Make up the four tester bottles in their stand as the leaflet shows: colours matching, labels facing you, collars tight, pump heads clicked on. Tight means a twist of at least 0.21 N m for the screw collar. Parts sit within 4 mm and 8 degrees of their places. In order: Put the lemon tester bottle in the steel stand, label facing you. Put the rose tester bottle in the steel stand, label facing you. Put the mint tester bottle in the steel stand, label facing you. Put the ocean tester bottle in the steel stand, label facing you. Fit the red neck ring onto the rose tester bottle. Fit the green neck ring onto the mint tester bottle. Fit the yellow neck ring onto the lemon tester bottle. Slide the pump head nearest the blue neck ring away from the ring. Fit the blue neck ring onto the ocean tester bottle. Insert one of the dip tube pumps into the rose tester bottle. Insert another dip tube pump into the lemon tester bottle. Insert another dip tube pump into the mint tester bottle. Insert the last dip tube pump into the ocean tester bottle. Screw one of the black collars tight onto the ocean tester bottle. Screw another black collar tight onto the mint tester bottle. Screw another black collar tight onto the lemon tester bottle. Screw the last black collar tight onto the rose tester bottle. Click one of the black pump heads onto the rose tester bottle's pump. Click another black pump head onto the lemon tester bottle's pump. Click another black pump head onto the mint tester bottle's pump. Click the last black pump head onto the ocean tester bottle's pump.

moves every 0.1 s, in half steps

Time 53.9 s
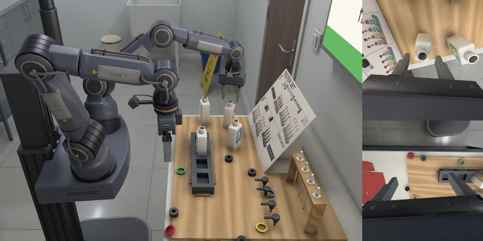C533 R486653453500600500491500600110e409581448 L552689591500600500407500536054e476610585

L498518498
L498534498500502500500
L498546500
L498554500
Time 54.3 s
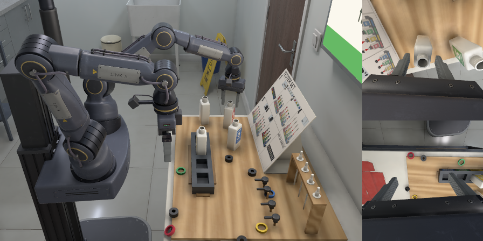C533 R486653453500600500491500600110e409581448 L552697591500600500407500537054e478612585

L498548500500500500472
L496534501
L498512500
hold
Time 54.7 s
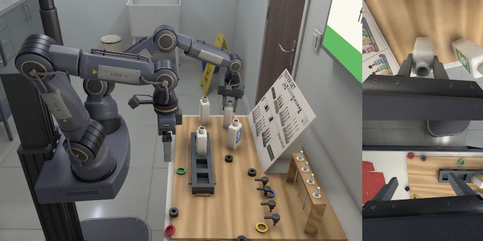C533 R486653453500600500491500600110e409581449 L552703591500600500407500537039e479614585

hold
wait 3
L498484500500506498500
L496470499500516498500
L490456494500540500500
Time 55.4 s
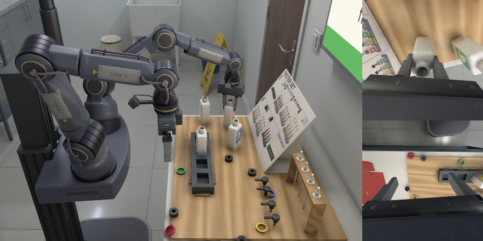C533 R486653453500600500491500600110e409581448 L552700591500600500409500542039e478613585

L483452485500564500500
L476456476500578500500
L467466468500580500500
L463476463500580500500
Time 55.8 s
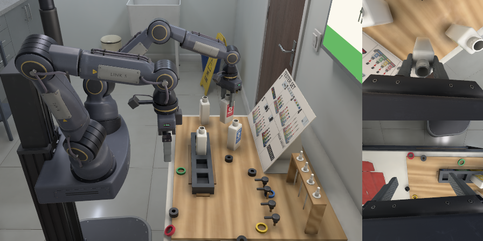C533 R486653453500600500491500600110e409581448 L547691586500600500443500582039e473606587

L461484461500578500500
L459490460500580500500
L459492460500580500500
L459496460500580500500
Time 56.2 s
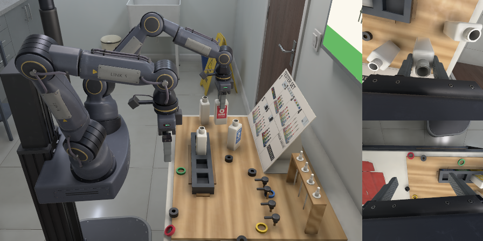C533 R486653453500600500491500600110e409581448 L539689578500600500497500600039e467600588

L460500457500580500500
L461500459500578502500
L459500460500578500500
L459502460500580500500
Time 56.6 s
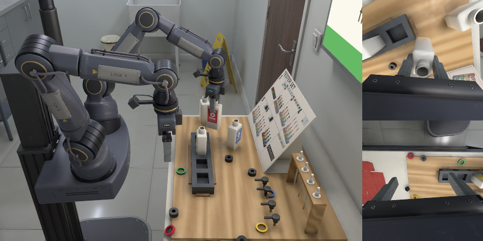C533 R486653453500600500491500600110e409581448 L531689569500600500552500585039e463597590

L459502460500578500500
L461502459500578500500
L459502460500580500500
L459500460500578500500
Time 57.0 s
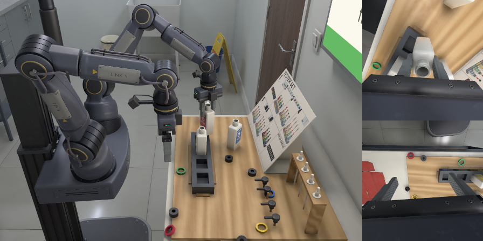C533 R486653453500600500491500600110e409581448 L523690560500600500591500541039e460595591

L461502461500574500500
L469504470500556500500
L482506483498532500500
L492502493498514500500
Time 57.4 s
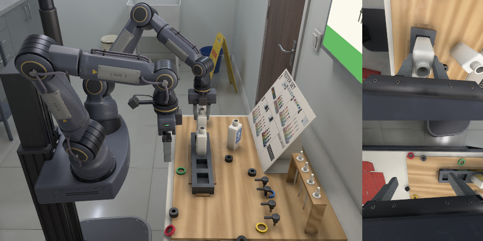C533 R486653453500600500491500600110e409581448 L517691554500600500600500502039e459595592

hold
hold
L496504501502500500500
L496510501
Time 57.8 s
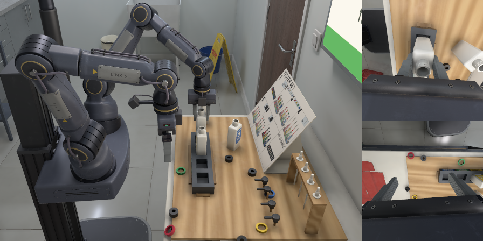C533 R486653453500600500491500600110e409581448 L517692554500600500600500500039e460595592

L498518500
L498526502
L498532502
L498530500
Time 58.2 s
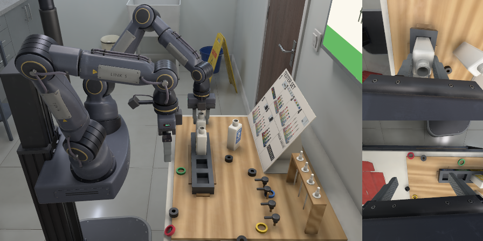C533 R486653453500600500491500600110e409581448 L517697554500600501600500500039e462596591

L498522500
L498512500
hold
hold
L498500500500500500512
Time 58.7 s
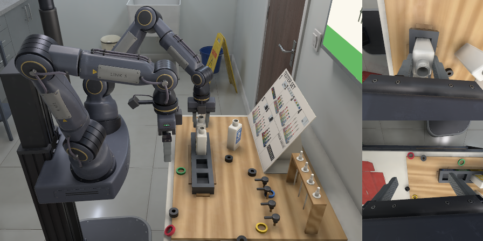C533 R486653453500600500491500600110e409581448 L517700554500600500600500500039e463598591

hold
hold
hold
hold
hold
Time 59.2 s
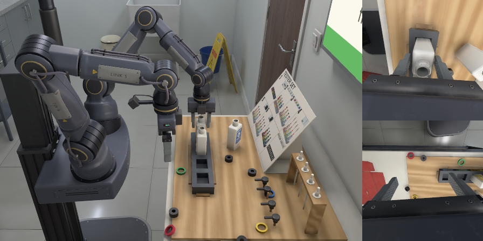C533 R486653453500600500491500600110e409581448 L517700554500600500600500500051e464598591

L498474500
L498448502500496500500
L498428509500472500500
L500424520500444500519
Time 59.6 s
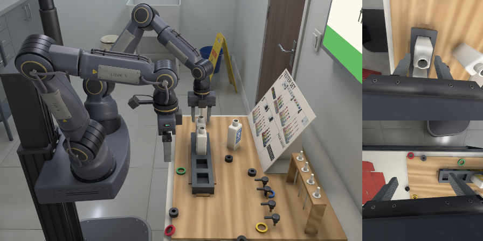C533 R486653453500600500491500600110e409581448 L517691554500600501600500508051e459594592

L505434542500430500500
L508454564500426500500
L511476579500424500500
L511494588500424500500
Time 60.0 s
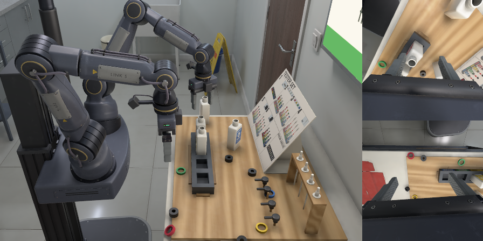C533 R486653453500600500491500600110e409581448 L519681566500600500582500558070e452590594

L510510586500426500500
L510516586500426500500
L512520581500428500500
L512520581500426500500
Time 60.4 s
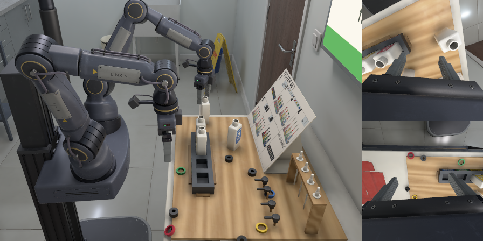C533 R486653453500600500491500600110e409581448 L521684584499600500539500592070e452591597

L512520581500428498500
L509518580500430498500
L506514558502448500500
L503508534502470500500
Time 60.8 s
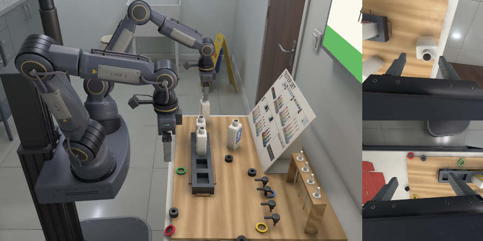C533 R486653453500600500491500600110e409581448 L523688600500600500493500600070e454593599

L501502514500486500500
L499498504
hold
hold
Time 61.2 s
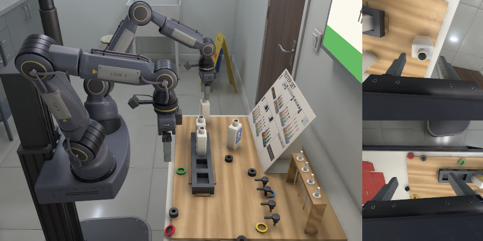C533 R486653453500600500491500600110e409581448 L524689602500600500486500599070e454593599

L498508498
L498518498
L498534500
L498544500
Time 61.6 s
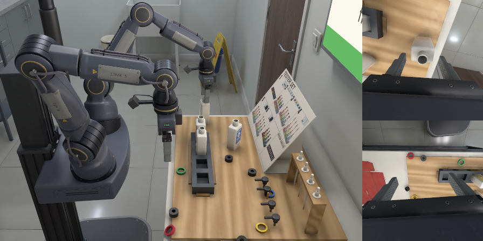C533 R486653453500600500491500600110e409581448 L524694602500600500486500599070e456594599

L498552500
L498548500500500500472
L498532500
L498512500
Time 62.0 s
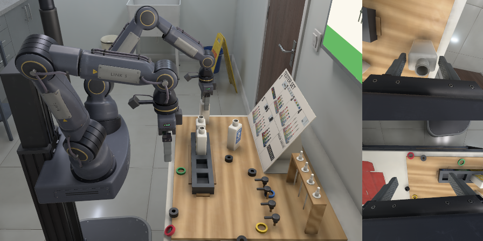C533 R486653453500600500491500600110e409581448 L524703602500600500486500599065e460598600

hold
hold
hold
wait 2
L498484498502504500500
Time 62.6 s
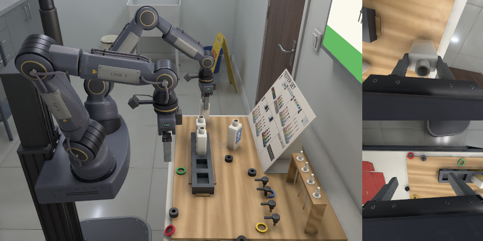C533 R486653453500600500491500600110e409581448 L524703602500600500487500599055e460598600

L498466498502512500500
L498438492500534498500
L497416484500556500500
L496406472500568500500
